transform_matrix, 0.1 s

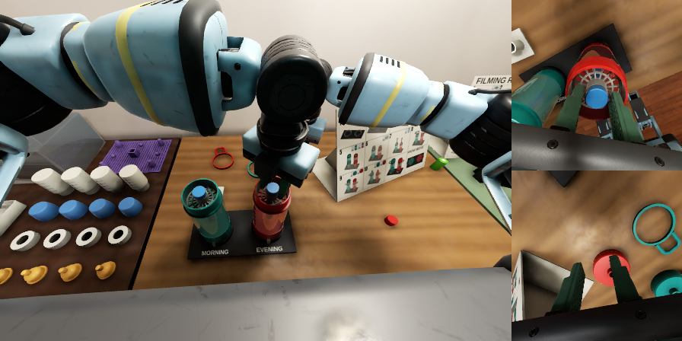R 538 -143 151, 0 0 -100, 50 87 0, 32. L 368 -50 227, 0 0 -100, -64 -77 -1, 33. Base. Camera 176 -4 517, 63 -4 -77, -6 -100 0
right matrix: -0.867 0.498 0.000 0.538 0.498 0.867 -0.001 -0.143 -0.001 -0.001 -1.000 0.151; gripper: 0.032
left matrix: 0.766 -0.643 0.003 0.368 -0.643 -0.766 0.005 -0.050 -0.001 -0.006 -1.000 0.227; gripper: 0.033
base: 0.000 0.000 0.000

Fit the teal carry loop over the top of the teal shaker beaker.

right matrix: -0.867 0.498 0.000 0.540 0.498 0.867 -0.001 -0.141 -0.001 -0.001 -1.000 0.153
left matrix: 0.768 -0.640 0.003 0.368 -0.640 -0.768 0.005 -0.050 -0.001 -0.006 -1.000 0.233; gripper: 0.041
